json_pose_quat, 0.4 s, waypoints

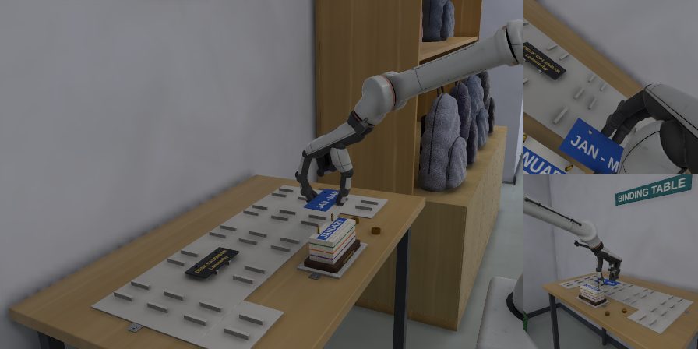R 571 -53 120, 1 -1 -100, 100 -1 1, 54, tips 21 27 177, 34 102 178, 9 103 178, -14 61 79, -32 59 72. Base. Camera 137 1026 542, 47 -83 -30, -88 -48 -5
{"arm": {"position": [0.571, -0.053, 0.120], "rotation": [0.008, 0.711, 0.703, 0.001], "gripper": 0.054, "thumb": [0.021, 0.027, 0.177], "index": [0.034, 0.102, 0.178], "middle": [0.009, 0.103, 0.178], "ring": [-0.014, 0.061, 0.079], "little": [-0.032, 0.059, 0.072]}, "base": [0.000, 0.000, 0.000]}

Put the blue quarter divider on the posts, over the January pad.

{"arm": {"position": [0.528, 0.016, 0.110], "rotation": [0.000, 0.715, 0.699, -0.002], "gripper": 0.039, "thumb": [0.022, 0.035, 0.176], "index": [0.033, 0.098, 0.178], "middle": [0.009, 0.099, 0.177], "little": [-0.031, 0.059, 0.072]}}
